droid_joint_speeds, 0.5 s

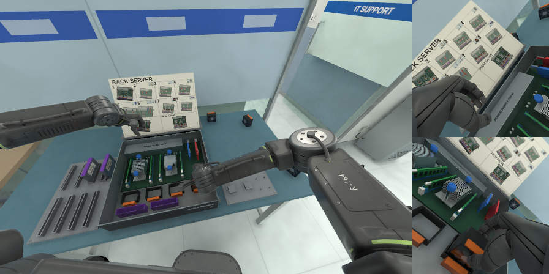R joints 80 11 -114 111 32 -73 103, 418 66 71, -1 2 -100, 97 26 -1, 32, tips 13 17 104, 19 61 105, 7 61 105, -8 28 56, -18 34 44. L joints 112 69 -122 108 66 -49 50, 545 331 216, 0 0 -100, -100 0 0, 18, tips 13 -24 104, 20 -54 105, 6 -55 105, -8 -34 56, -18 -33 50. Torso joints 767. Base. Camera 134 8 632, 69 5 -72, 8 -100 0

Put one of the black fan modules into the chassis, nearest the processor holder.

[-0.08, -0.02, -0.03, -0.08, -0.07, 0.04, 0.01, 0.79, 0.000, 0.000, 0.000, 0.000, 0.000, 0.000, 0.000, 0.000, 0.000, 0.000, 0.000, 0.000, 0.000, 0.000, 0.000, 0.00, -0.01, 0.00, -0.01, 0.01, 0.00, 0.00, 0.78, 0.000, 0.000, 0.000, 0.000, 0.000, 0.000, 0.000, 0.000, 0.000, 0.000, 0.000, 0.000, 0.000, 0.000, 0.000, 0.000, 0.000, 0.000, 0.000]
